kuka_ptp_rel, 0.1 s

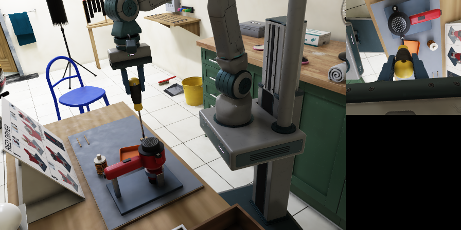R joints -20 7 5 93 -1 79 110, 458 182 335, 1 0 -100, 100 10 1, 32. Torso joints 481. Base. Camera 514 949 647, -18 -86 -48, -96 25 -9

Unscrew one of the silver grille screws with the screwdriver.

PTP_REL {A1 -0.70, A2 -0.04, A3 -0.67, A4 0.26, A5 -0.17, A6 -0.34, A7 10.95}
GRIP(22.7)
